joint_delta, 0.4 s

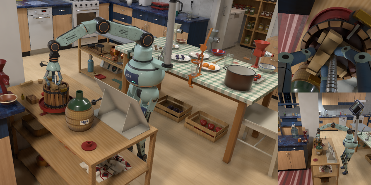R joints 15 63 50 9 57 161, 687 -160 214, 13 8 -99, -99 2 -13, 45, tips 0 -30 146, 27 15 147, -26 15 147. Torso joints 321. Base. Camera 1536 1377 1021, -67 -60 -44, -69 72 8

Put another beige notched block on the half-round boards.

R500495502500503500501i501501500m500500500
